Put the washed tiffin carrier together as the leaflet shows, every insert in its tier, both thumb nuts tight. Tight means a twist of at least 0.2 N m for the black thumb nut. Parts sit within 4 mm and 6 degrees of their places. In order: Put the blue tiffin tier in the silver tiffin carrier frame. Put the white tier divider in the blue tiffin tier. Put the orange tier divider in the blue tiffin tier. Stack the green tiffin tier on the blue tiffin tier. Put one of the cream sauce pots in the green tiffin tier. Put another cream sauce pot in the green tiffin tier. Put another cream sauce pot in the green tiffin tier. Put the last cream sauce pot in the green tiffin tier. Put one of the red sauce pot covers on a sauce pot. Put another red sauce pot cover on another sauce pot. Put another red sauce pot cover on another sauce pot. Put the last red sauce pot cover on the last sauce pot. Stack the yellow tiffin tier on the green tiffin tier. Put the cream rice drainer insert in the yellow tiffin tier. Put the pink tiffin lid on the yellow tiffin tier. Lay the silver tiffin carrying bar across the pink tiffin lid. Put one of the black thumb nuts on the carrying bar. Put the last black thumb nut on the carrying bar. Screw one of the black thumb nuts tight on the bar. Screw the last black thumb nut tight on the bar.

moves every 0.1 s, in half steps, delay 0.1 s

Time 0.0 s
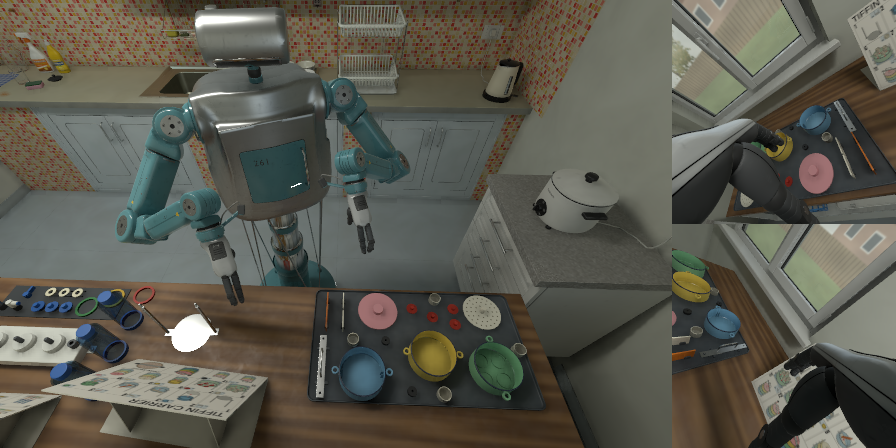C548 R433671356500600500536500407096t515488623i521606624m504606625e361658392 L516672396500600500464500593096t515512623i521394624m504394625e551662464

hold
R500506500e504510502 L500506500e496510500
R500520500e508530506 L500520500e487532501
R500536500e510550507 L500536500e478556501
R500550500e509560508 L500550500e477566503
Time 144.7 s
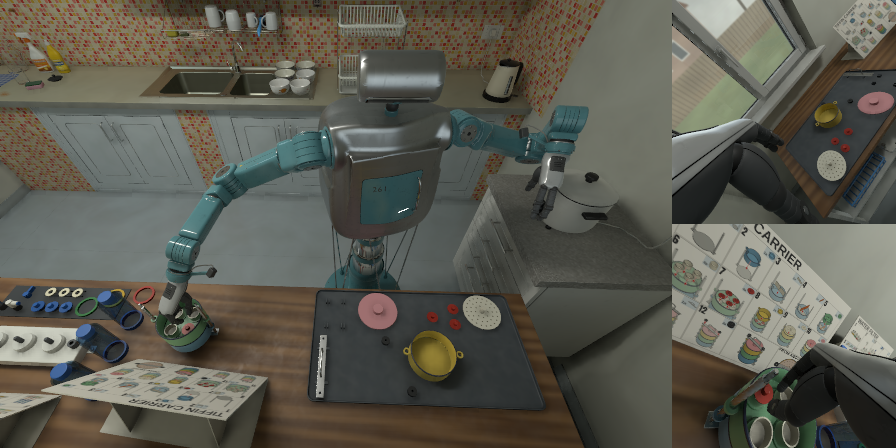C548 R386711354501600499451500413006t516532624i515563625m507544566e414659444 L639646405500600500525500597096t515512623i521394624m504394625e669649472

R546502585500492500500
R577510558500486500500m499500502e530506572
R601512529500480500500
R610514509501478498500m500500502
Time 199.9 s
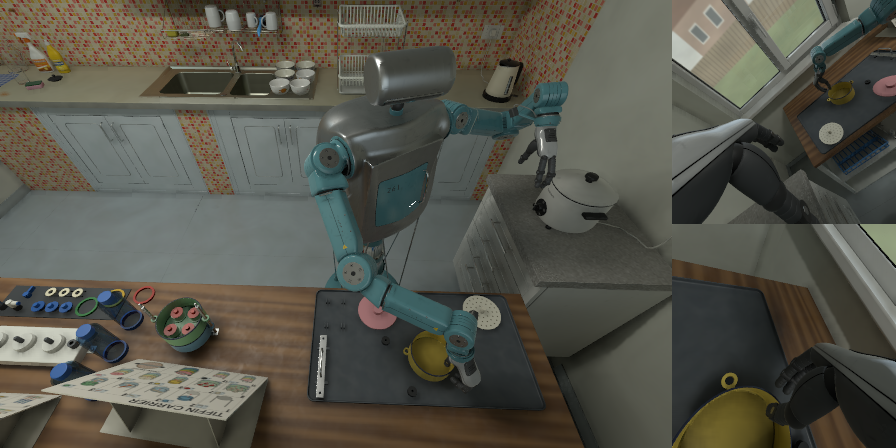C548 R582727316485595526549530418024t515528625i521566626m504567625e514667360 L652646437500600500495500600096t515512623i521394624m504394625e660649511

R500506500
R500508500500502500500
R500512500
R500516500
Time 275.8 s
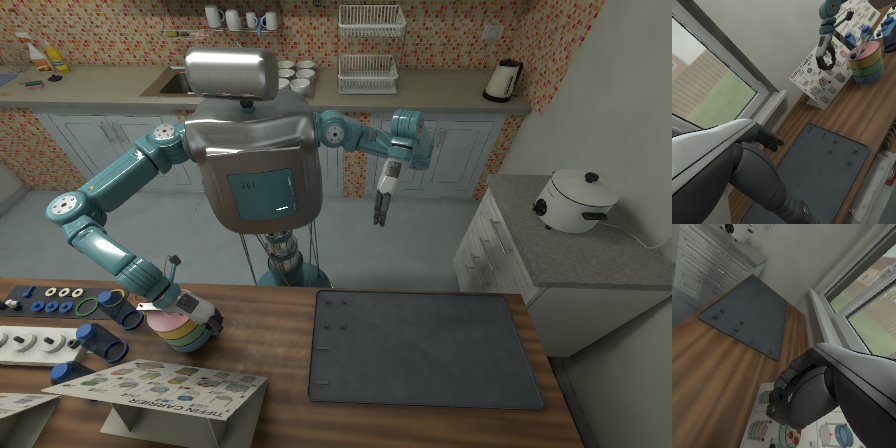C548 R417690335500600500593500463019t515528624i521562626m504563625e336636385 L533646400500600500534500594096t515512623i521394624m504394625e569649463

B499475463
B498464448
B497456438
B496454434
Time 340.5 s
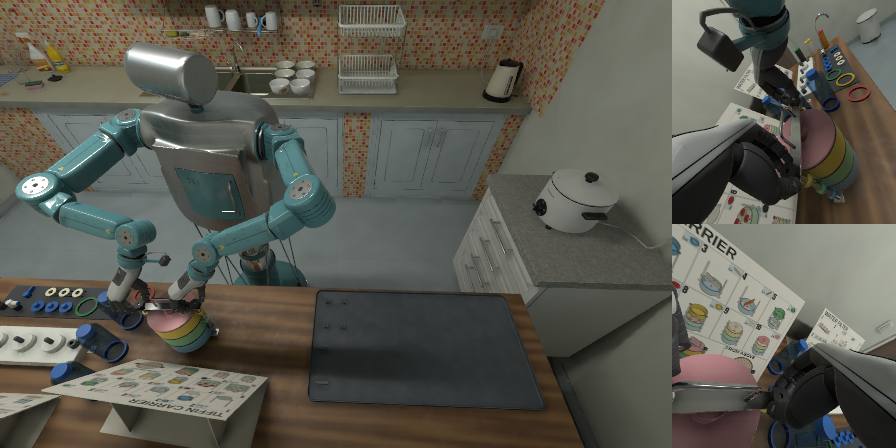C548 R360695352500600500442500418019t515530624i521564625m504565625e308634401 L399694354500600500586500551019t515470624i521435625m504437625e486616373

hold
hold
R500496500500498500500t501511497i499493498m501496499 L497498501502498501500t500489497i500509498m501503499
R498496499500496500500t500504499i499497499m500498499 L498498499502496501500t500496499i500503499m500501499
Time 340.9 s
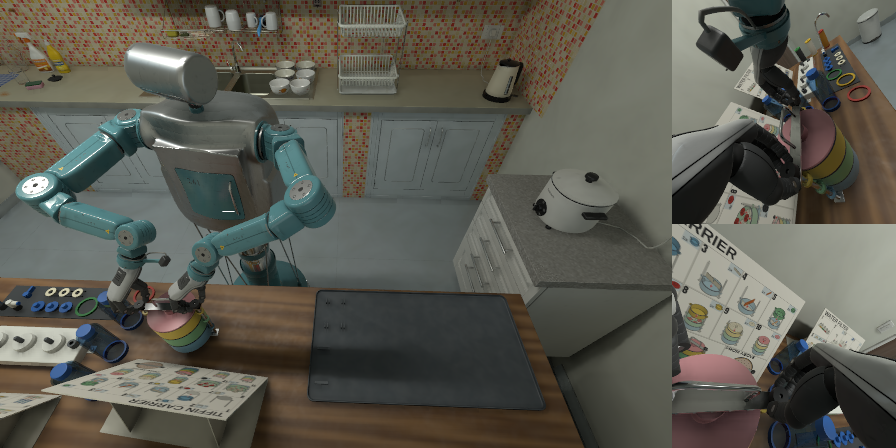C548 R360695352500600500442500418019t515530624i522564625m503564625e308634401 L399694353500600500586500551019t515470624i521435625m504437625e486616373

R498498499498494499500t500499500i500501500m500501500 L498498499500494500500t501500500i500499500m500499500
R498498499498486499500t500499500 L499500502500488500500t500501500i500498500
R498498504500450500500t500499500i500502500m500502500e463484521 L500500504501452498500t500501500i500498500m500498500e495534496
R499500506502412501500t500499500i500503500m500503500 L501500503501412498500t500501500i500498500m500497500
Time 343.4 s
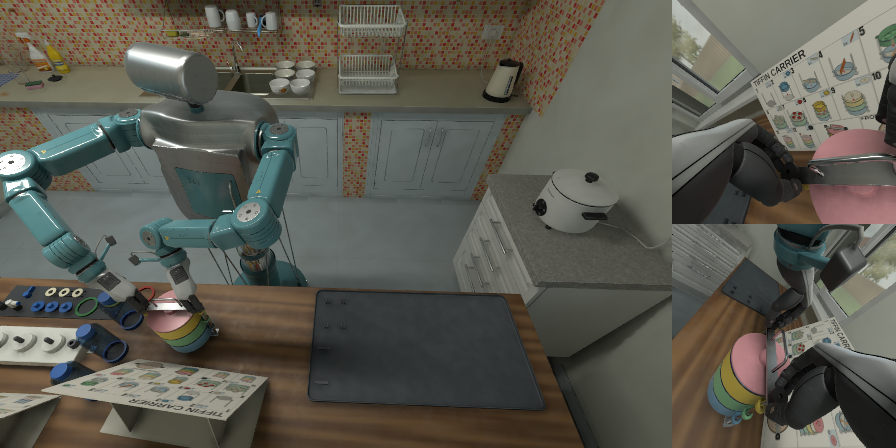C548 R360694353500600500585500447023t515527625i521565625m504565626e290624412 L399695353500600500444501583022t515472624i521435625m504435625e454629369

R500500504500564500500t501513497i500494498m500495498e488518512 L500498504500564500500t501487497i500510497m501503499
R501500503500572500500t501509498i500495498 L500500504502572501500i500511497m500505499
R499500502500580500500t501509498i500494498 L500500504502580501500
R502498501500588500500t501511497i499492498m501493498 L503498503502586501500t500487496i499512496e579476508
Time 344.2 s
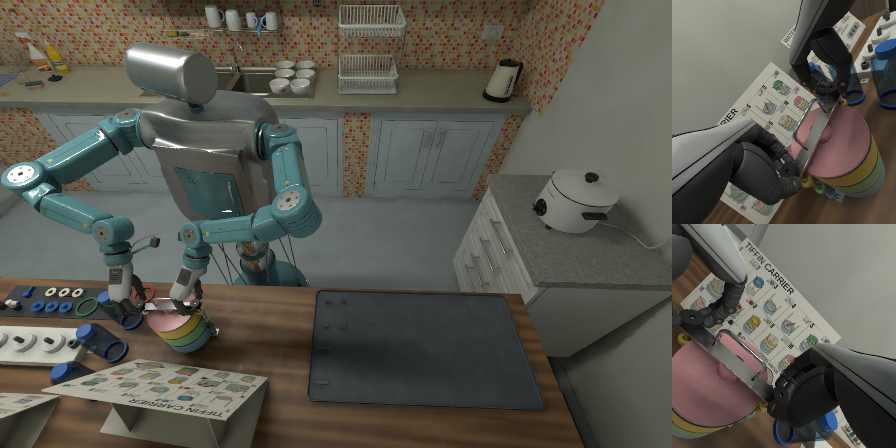C548 R360695353501600501490501400019t515531624i521565625m504565626e296632408 L399694354500600500550500587019t516470624i521435625m503436625e480621371

R499498497499572502500t501512497i500493498 L499498497499570502500
R497496501499532502500t502514496i500492498 L498498499499530502500
R497496503500508500500
hold
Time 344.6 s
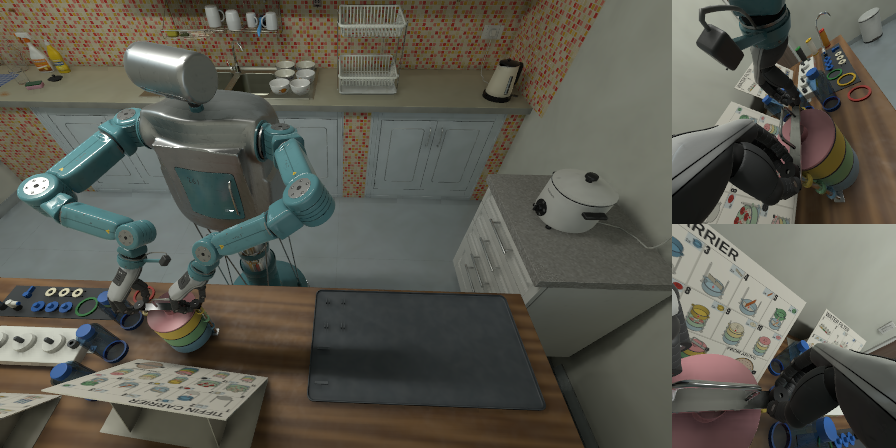C548 R360695352500600500443500418019t516531624i522565625m504565625e308635401 L399695354500600500586500551019t516470624i521436625m503437625e485614373

Rt501514496
Rt500509498i499495499m500496499 L498498499t499491498i500507499m501503499
R498498499499496502500t500502500i500499500m500499500 L498498499500498500500t500498500i500502500m500501500
R496498498499494502500t500499500i500501500m500501500 L498498499500496500500t500501500i500499500m500499500
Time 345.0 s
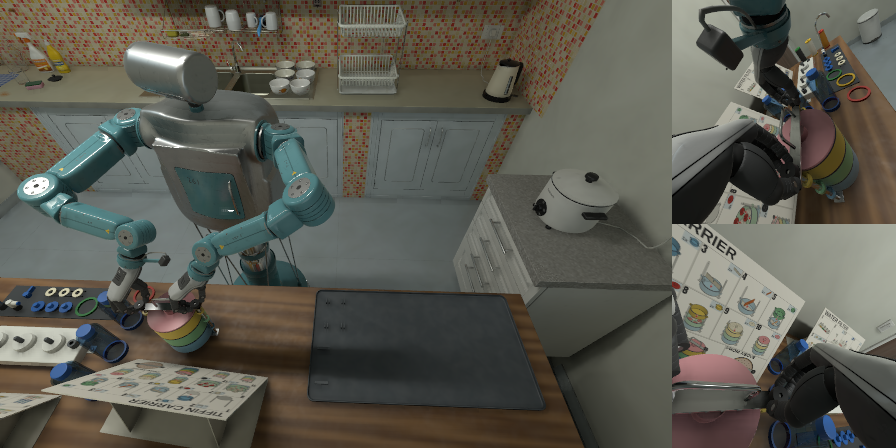C548 R360695352500600500442500418019t516531624i522565625m504565625e308635401 L399695353500600500586500552019t516470624i521435625m504437625e485614373

R496498498500494500500t500499500i500501500m500502500 L498500499500494500500t500501500i500498500m500498500
R498500499500482500500t500499500i500502500m500503500 L499502502501482498500t500501500i500498500m500498500e501518498
R499500502500444500500t499499500i500503500m500503500e455484524 L501502503501444498500t500501500i500497500m500497500e498546495
R500502504500406500500t499496500i500504500m500504500 L501500503500406500500t501503500i500497500m500496500
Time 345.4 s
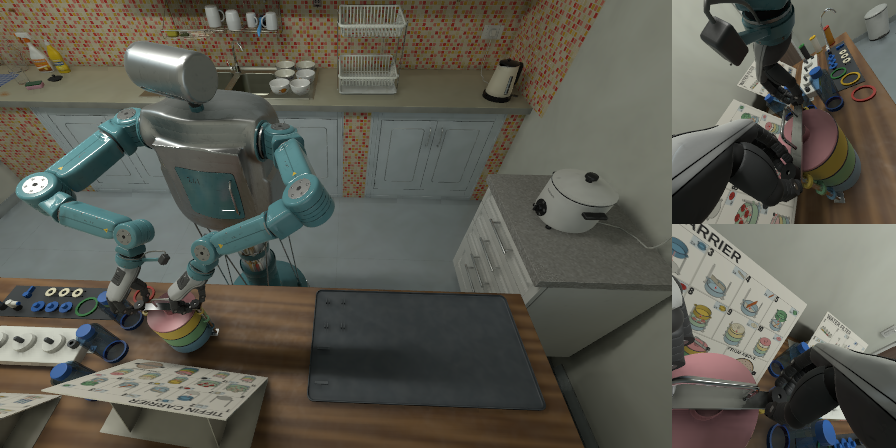C548 R360694352500600500448500414024t517527625i522566626m504567626e306635402 L399694353500600500582500557024t515473624i521434626m504435625e485616373

R499502506501388498500t499495499e423476551 L500498500498388499500
R498500505501390498500t499496499 L498500499498390499500e417526479
R498500504501400498500t499499500 L498500499498400499500t500501500m500498500
R499500502501408498500e476462520 L498500499498410499500t499501500i500499500e417512490
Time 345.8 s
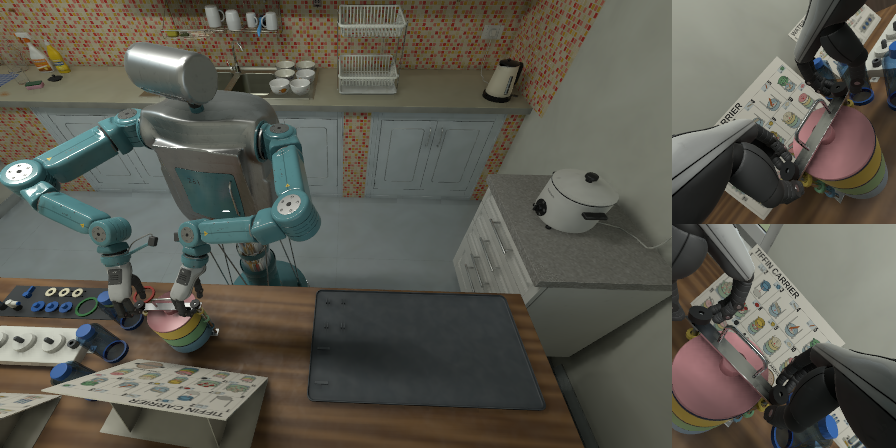C548 R360695353499600500526501403033t516523624i522570626m504571626e290629412 L399695354500600501516499599030t516476624i521431626m504431625e471626369

R500500500501418498500 L500502500498418499500
R499498497499428497500 L501500498498426499500e433512499
R500500496498432499500 L501502498499432497500
R502500496498438499500 L501500498501440498500
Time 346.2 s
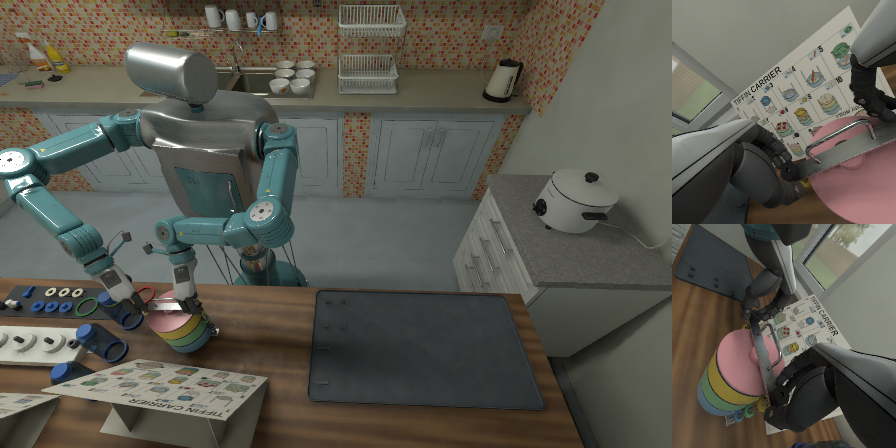C548 R360695353500600501570501428032t515523625i522570626m504571626e289623413 L399695353500600500465500594032t515476624i521430626m504429625e460628369

R503500499501462498500 L501500498500464500500
hold
L500500500
hold
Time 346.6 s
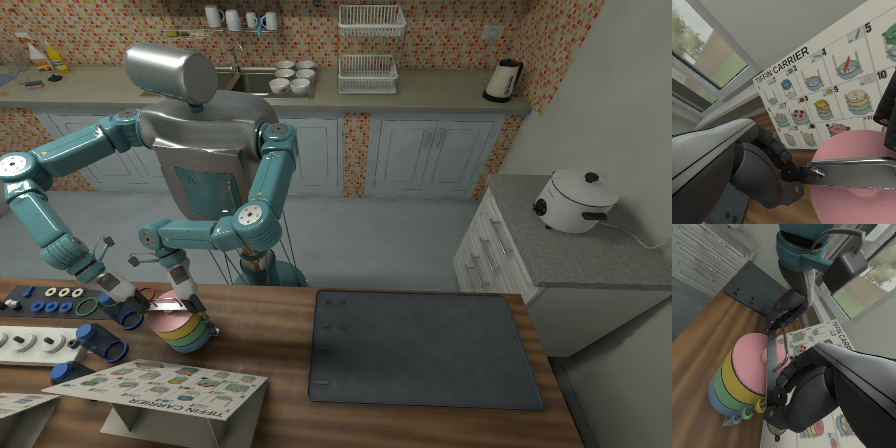C548 R360695352500600500587500451032t515523625i522570626m504571626e290626412 L399695353500600500440500580032t515476624i521430626m504429625e454631369

R502502501500498500500t500502500i499499500m500499500 L498500499500500500500t500499500i500502500m501501500
R502502501499500502500t500506500i499494500m500494500 Lt500494500i500506500m501505500
R502500501499502502500 L500500500500502500500i500506500
R500498500500504500500t500506500i500494500m500494500 L499500502500504500500t500495500i500506500m500505500
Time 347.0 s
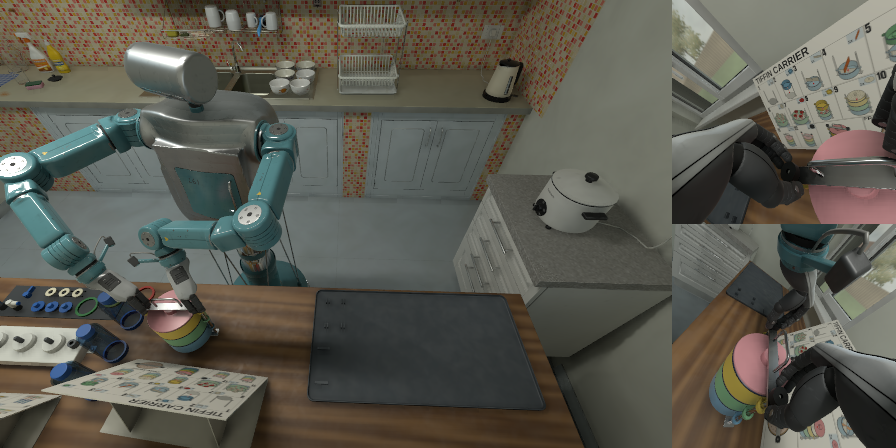C548 R360695353500600500587500451028t515525625i521568626m504569626e291626412 L399695353500600500440500580028t516475625i521432626m504431625e454631369

R500500500500504500500t500502499i500499499m500500499 L500500500500504500500t500499500i500503500m500501500
R500500500500504500500t501507498i500496499m500499499 L500500500500504500500t500494498i500507498m500501499
R500500500500504500500t501513496i500493497m500497498 L500500500500504500500t501488496i499510496m500503498
R499500502500520500500t501515495i500491497m500496498 L499500502500520500500t501485495i499512496m500504498
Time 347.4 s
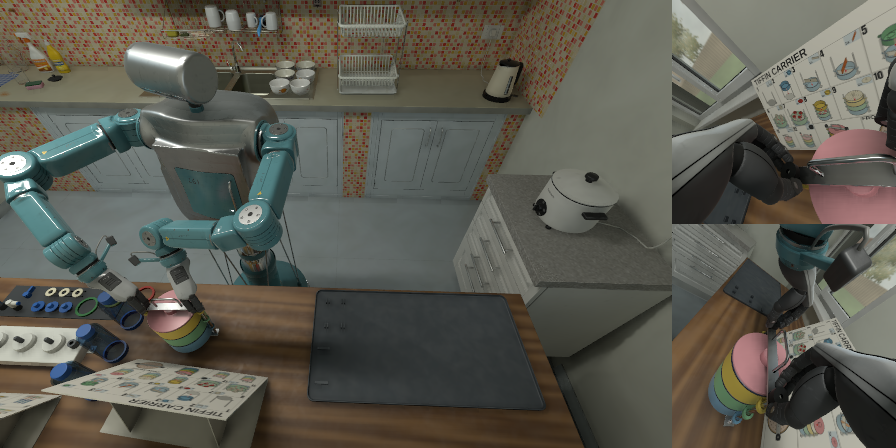C548 R360695353500600500586500449022t515528624i521564625m504565625e291626412 L399695353500600500442500582022t516472625i521435626m504435625e455631369

R499500502499544502500t501510497i500494498m500496499e492490508 L498500504500544500500e528482497
R498498504500560500500 L500498504500560500500t501486496m500504499
R498498504500568500500t502509498 L500498504502568501500i500512496
R501498503500578500500t502510498i499492498 L501498503502578501500e566476503
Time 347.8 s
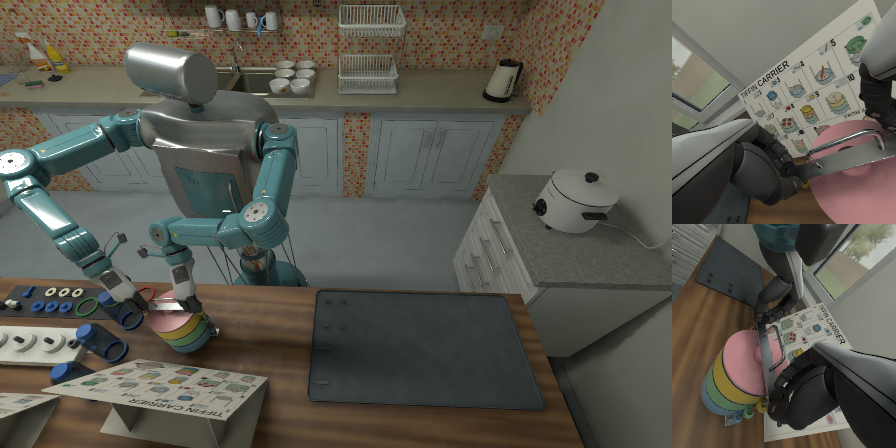C548 R360695353499600500570501428019t514530624i522564625m504565625e289624413 L399695353500600500466500594019t516470624i521435626m504436624e460628368

R502498501498588499500t502512497i499491498m501495498 L503500503500588500500
R503498499498598499500t502513496i499490497m501494498 L503500503502598501500
R501498498500608500500e554526456 L503498503502606501500e587474521
R502496496500610500500 L502500501502608501500
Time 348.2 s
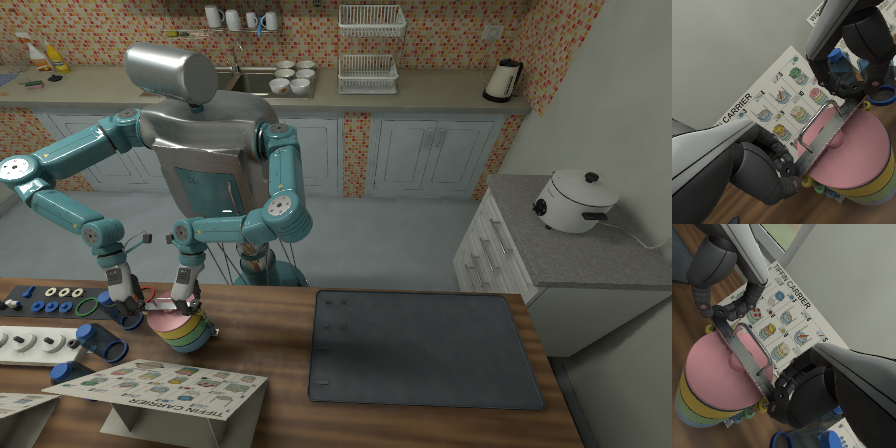C548 R360695353500600500516500401019t515530624i521564625m504565625e293629410 L399695354500600500526500596019t516470624i522435625m504436625e475624370

R500496496500604500500 L502500501502604501500e549462517
R499496497500582500500 L499498497501582503500
R498496499499544502500 L498496499499544502500
R499496502499514502500
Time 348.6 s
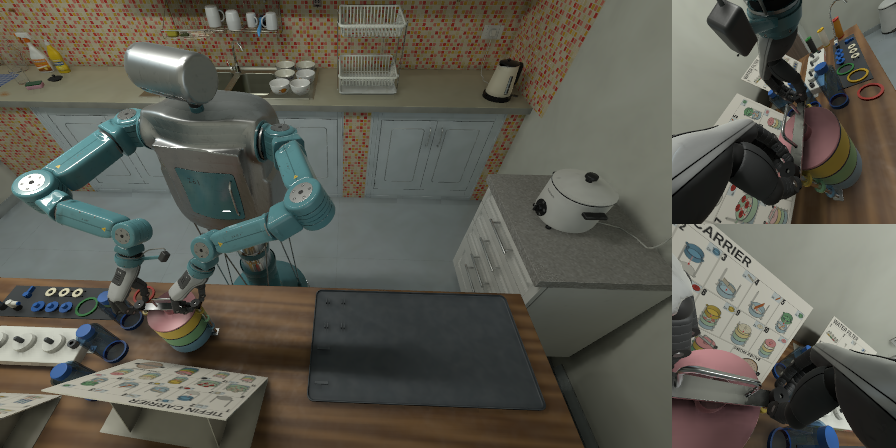C548 R360695352501600500448501415019t515530624i521564625m504565625e306634402 L399695354500600501583499556019t516470624i522436625m504436624e486617373

hold
R500496500
Rt502512497i499493498m500496499 L500498500t499489497i499509498m500503499
R498494499500498500500t501504499i500497499m500499499 L500498500502498501500t500496499i499504499m500501500
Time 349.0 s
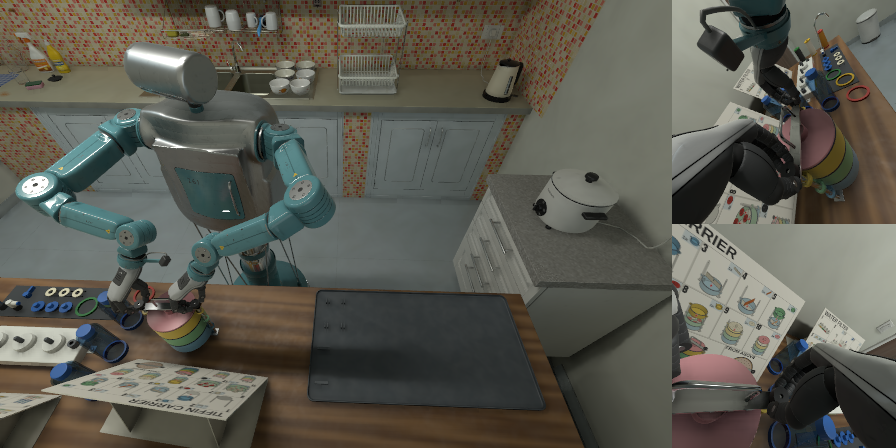C548 R360695352500600500442500418019t514530624i521563625m504564625e308634401 L399695353500600500586500551019t516470624i522436625m504436625e486616373

R498494499498496499500t500499500i500501500m500501500 L498496499502496501500t500501500i500499500m500499500
R498496499498494499500t500499500i500501500 L498498499499494502500t500501500m500499500
R499498502500490500500t500499500i500502500m500502500 L500498500498490499500t500501500i500498500m500498500
R498502504502464501500t500499500i500503500m500503500e472486514 L501500503501464498500t500501500i500498500m500497500
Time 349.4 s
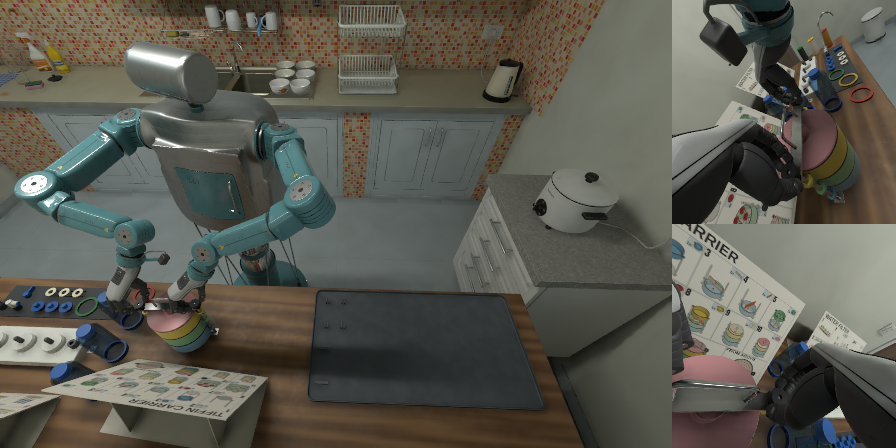C548 R360694352500600499445499416023t514527624i521565625m504566625e307634401 L399694353499600500584500554023t516472624i522434625m504435625e486616373

R498502504502434501500t500497500i500504500m500504500 L501502503501432498500t500503500i500496500m500496500
R500502504500414500500 L499502502500414500500e464530487
R500502504500410500500i500501500 L498500499497410501500
R499502502500410500500t500498500i500501500e451478537 L499502497498410499500t500502500m500499500
